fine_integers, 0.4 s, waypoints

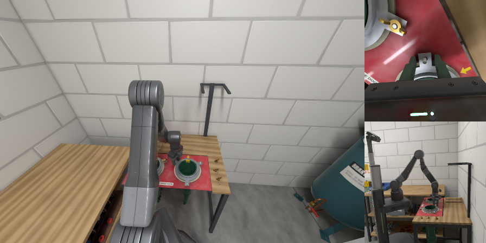R 379 -327 19, 0 0 -100, 35 -94 0, 38. Camera -96 -52 728, 68 -47 -56, -57 -82 0
37896,-32712,1919,-30877,-5655,39,3768

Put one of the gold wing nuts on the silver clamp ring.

36414,-33590,6538,-30978,-5004,57,3768
